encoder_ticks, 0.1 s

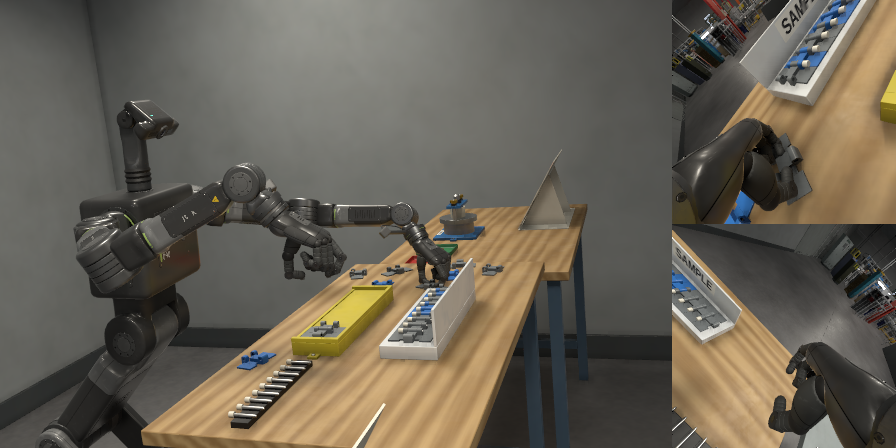R joints 94 55 -65 70 79 -78 4, 601 -400 231, 0 0 -100, 99 17 0, 21, tips 17 22 106, 17 73 107, 6 44 74, -10 40 66, -22 39 60. L joints 75 36 -66 41 92 -56 -37, 671 339 0, 0 0 -100, -85 53 0, 9, tips 18 -28 107, 18 -60 108, 6 -44 71, -10 -40 63, -21 -39 57. Torso joints 292. Base. Camera 1076 -1671 580, -31 93 -18, 95 30 -11
3113,2670,1308,2849,2944,1165,2093,21,17,22,106,17,73,107,6,44,74,-10,40,66,-22,39,60,2897,2459,1296,2514,3095,1407,1628,9,18,-28,107,18,-60,108,6,-44,71,-10,-40,63,-21,-39,57,292,0,0,2048

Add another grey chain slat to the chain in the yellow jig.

3113,2669,1308,2849,2944,1164,2093,22,17,21,106,17,73,107,6,44,74,-10,40,67,-21,40,59,2896,2458,1296,2512,3095,1407,1627,0,18,-31,104,20,-52,104,6,-44,67,-10,-40,59,-20,-40,55,292,0,0,2048
